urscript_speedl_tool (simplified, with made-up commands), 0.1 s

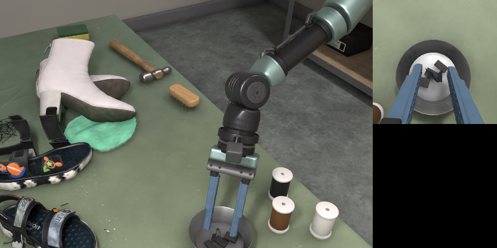R 72 597 472, -15 87 -47, -95 0 30, 36. Camera 646, 1 62 79, 100 -2 0

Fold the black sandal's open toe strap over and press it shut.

speedl(in_tool([0.046, 0.034, -0.100, -0.09, 0.00, 0.15]), a=5)
rq_move(139)
